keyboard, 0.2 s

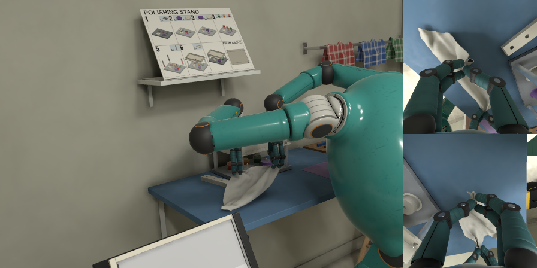R 250 451 1453, -2 100 2, 25 2 -97, 0, tips 0 2 143, 12 17 145, -12 15 146. L 99 450 1402, 0 100 2, 3 -2 100, 0, tips 0 -3 142, 12 -18 145, -12 -16 145. Base. Camera 558, -2 21 98, 100 7 0

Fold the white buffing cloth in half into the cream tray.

R> d5 r9 w5 q3 L> d4 r11 i1 q4
